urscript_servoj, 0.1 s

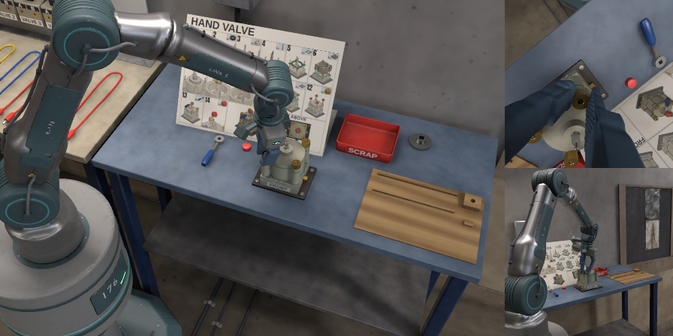R joints -35 24 102 14 56 -10, 434 340 112, -13 16 -98, -58 79 20, 19. Torso joints 110. Base. Camera 730 -507 1055, -24 62 -75, 94 35 -1
servoj([-0.6072, 0.4133, 1.7771, 0.2430, 0.9805, -0.1687])
rq_move(202)
set_torso([0.110])
set_base([0.000, 0.000, 0.0000])

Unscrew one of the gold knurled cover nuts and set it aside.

servoj([-0.6179, 0.4545, 1.7061, 0.2021, 1.0932, -0.6422])
rq_move(255)
